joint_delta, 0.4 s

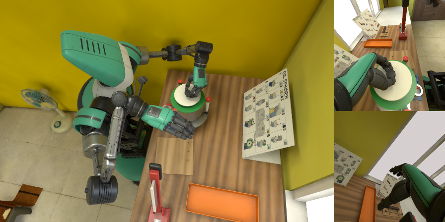R joints 121 59 -51 127 -116 107 -120, 453 -219 457, 49 -9 -87, 85 -15 50, 96, tips 15 -12 123, 21 106 124, 4 106 125, -13 107 122, -28 104 102. L joints 75 34 -31 102 102 -99 10, 439 72 266, -43 -20 -88, -45 89 2, 22, tips 15 -29 124, 23 -65 125, 6 -66 125, -10 -43 56, -22 -42 51. Torso joints 175. Base. Camera 536 -523 1129, -18 47 -86, 97 22 -8

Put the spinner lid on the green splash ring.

L493499501498501505496485t501484496i499508498m501508497r500500500l500500500 B500500500
